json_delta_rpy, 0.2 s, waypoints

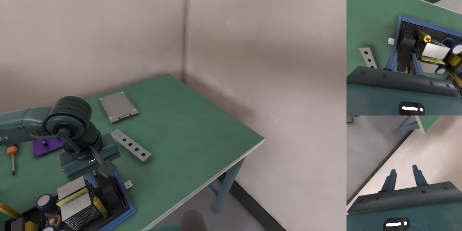R 306 -412 1070, 41 -1 -91, 89 22 40, 43. L 310 213 899, -1 0 -100, -65 76 0, 33. Base. Head 6 41. Camera 113 9 1299, 75 8 -65, 10 -99 0

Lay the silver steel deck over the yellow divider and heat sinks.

{"right": {"position": {"x": 0.1, "y": 0.0, "z": 0.1}}, "left": {"position": {"x": 0.0, "y": 0.0, "z": 7.0}, "grip": 0.36}, "base": {"forward": -0.1, "left": -0.1, "turn_left": 0.0}}
